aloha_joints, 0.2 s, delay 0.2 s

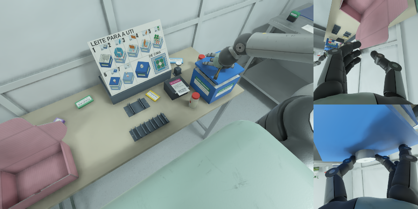R joints 93 88 -118 98 -39 -40 54, 497 -688 213, 42 -55 -72, 82 57 4, 42, tips 0 -32 144, 23 83 143, 0 28 146, -23 82 144. L joints 89 102 -79 110 -62 33 -32, 460 442 413, 44 -56 -70, 79 62 0, 24, tips 0 21 145, 23 -20 147, 0 -20 147, -23 -20 147. Torso joints 920. Base. Camera 114 -38 786, 48 -30 -82, -53 -85 0
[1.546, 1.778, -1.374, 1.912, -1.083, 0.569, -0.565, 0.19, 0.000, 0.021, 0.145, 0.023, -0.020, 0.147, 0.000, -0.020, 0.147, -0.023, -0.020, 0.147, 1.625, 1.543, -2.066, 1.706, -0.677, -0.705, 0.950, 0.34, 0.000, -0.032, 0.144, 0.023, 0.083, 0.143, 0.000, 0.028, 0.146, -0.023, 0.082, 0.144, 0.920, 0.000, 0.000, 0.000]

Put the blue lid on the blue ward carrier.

[1.546, 1.778, -1.374, 1.911, -1.083, 0.569, -0.566, 0.19, 0.000, 0.022, 0.145, 0.023, -0.020, 0.147, 0.000, -0.020, 0.146, -0.023, -0.020, 0.147, 1.582, 1.520, -2.082, 1.661, -0.630, -0.635, 0.958, 0.22, 0.000, -0.005, 0.135, 0.023, 0.081, 0.144, 0.000, -0.010, 0.130, -0.023, 0.082, 0.144, 0.920, 0.000, 0.000, 0.000]
